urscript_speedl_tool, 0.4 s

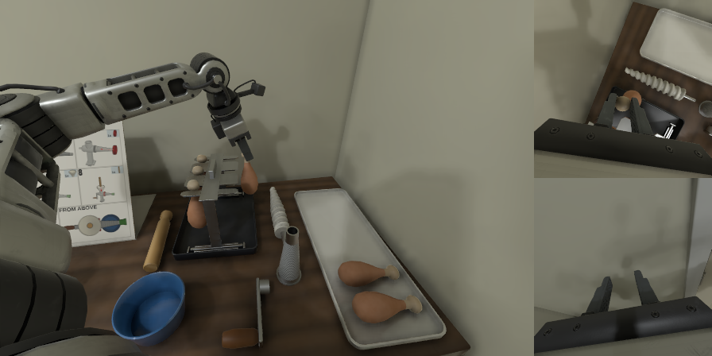R 279 -99 -97, 83 43 35, 27 25 -93, 40. L -53 238 507, 26 92 30, 33 21 -92, 24. Base. Head 36 32. Camera 413, 0 53 85, 100 0 0

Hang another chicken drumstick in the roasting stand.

speedl(in_tool([0.000, 0.000, 0.000, 0.00, 0.00, 0.00]), a=5) # right
rq_move(163) # right
speedl(in_tool([-0.062, -0.015, -0.015, 0.01, -0.11, 0.03]), a=5) # left
rq_move(203) # left
set_base([0.000, 0.000, 0.000])
set_head([0.00, 0.00])
